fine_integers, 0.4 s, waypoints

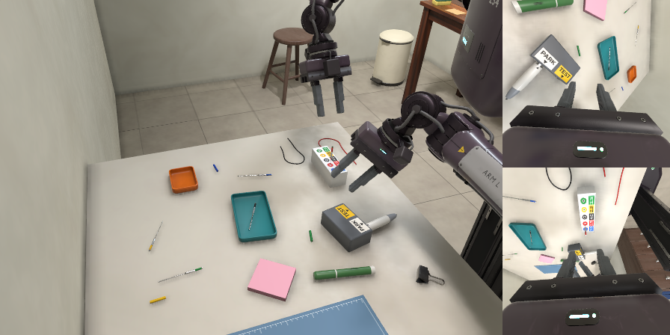R 400 -34 183, -20 45 -87, -91 -41 0, 40. L 371 147 118, 59 3 -81, 79 -19 58, 40. Base. Camera 497 854 673, 8 -79 -60, -99 -10 -1
40007,-3395,18289,-23493,15135,6168,4028,37066,14654,11847,20546,17116,7002,3990,0,0,0

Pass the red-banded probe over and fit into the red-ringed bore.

done
